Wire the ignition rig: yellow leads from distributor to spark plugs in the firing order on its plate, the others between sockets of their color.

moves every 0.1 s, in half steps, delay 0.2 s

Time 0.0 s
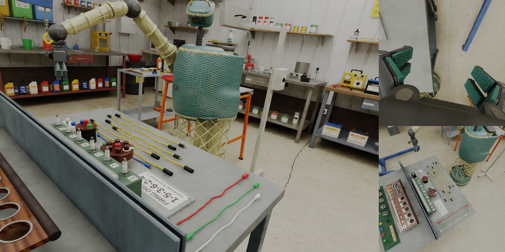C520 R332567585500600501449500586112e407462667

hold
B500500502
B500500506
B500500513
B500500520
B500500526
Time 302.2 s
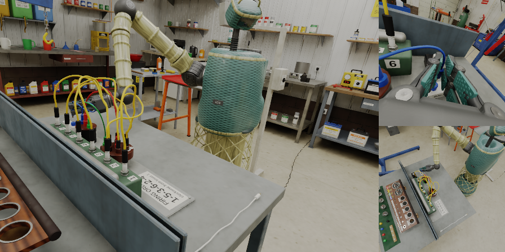C520 R381584512412525461459499591010e414471603

R499516498503502497500
R499520498503500497500
R502522500
R502522500
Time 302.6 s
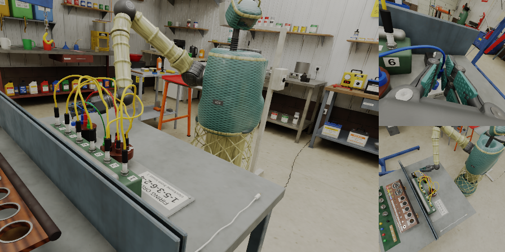C520 R381586512412527462460499592010e413472602

R500518500
R500508500
R500508500
hold
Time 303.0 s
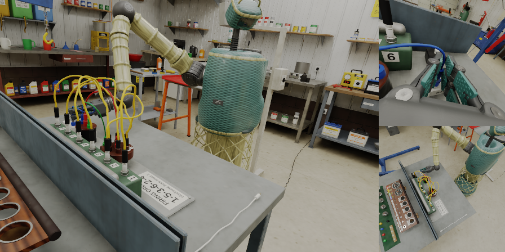C520 R381590512412527461460499591010e412475600

hold
R498506500
R496504499
R493502496
R491502496
hold
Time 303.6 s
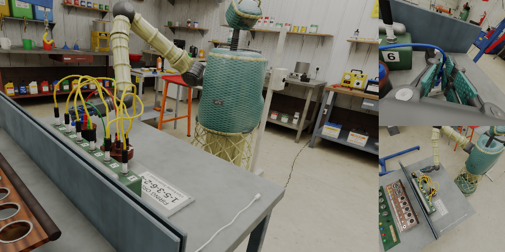C520 R381590512412527461460499591010e412475600

R494502499
R498502500
R502502500
R506502501
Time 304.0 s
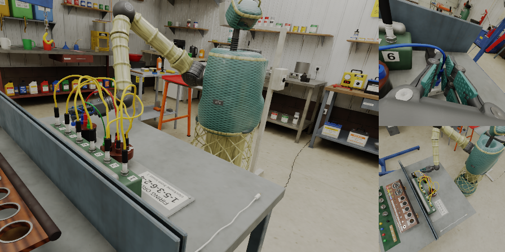C520 R381590512412528462460499591010e412475601

R507502504
R507502504
hold
hold
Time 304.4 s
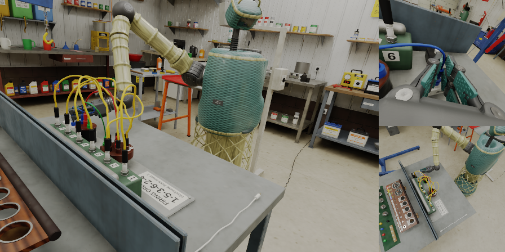C520 R381590512412527461460499591010e412475600

R506504501
R502508500
R500514498
R500516500501500496500
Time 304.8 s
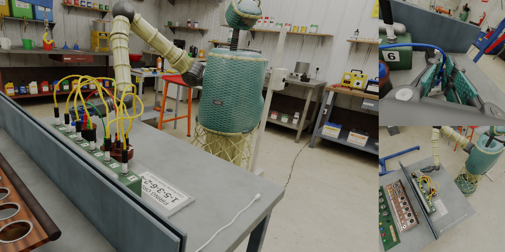C520 R381590512412526461460499592010e412475600

R500516500
R499518498
R500520498
R500520498
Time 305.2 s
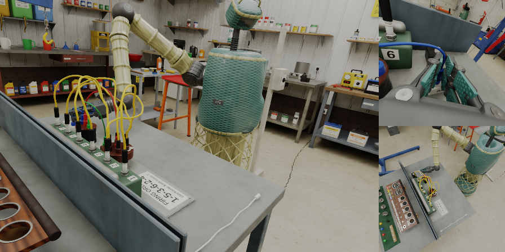C520 R381591512412527462460499592010e412476599

R502520499
R500522498501500494500
hold
R500522500
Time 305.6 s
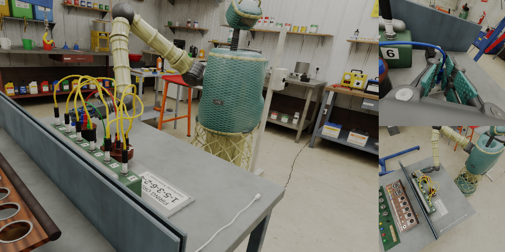C520 R381592512411526462460499592010e411477598

hold
hold
R499500498
R500496498
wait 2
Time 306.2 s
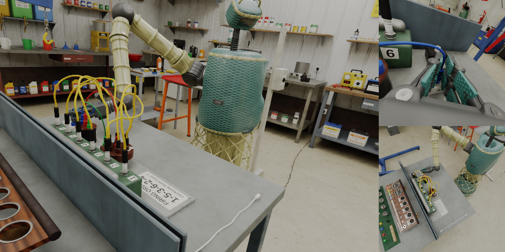C520 R381592512412528462460499592010e412477599

R503496497500498500510
R502496499500498500508
hold
hold
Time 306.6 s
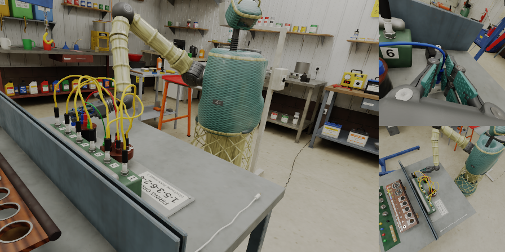C520 R381592512412529462460499592012e412476600

R500500500
hold
hold
R509498504
R518494509
